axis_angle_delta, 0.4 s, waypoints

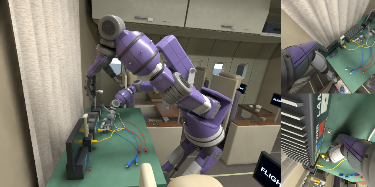R 574 -154 46, 50 86 0, -1 0 -100, 1, tips 15 36 124, 16 58 126, 6 45 62, -10 43 56. L 568 191 416, -38 -2 -93, -85 40 34, 96, tips 15 12 123, 21 -106 124, 4 -106 125, -13 -107 122. Base. Camera 622 730 569, -31 -90 -29, -95 31 6

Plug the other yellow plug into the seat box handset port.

right rotation: -0.76 0.54 0.36 1.2; gripper: 0.0; thumb: 0.3 2.0 -0.8; index: 0.3 -2.0 -0.8; middle: 0.0 0.0 0.0; ring: 0.0 0.0 0.0
left position: -0.1 0.0 0.1; rotation: 0.22 -0.82 0.53 0.8
base: 0.0 0.0 0.0
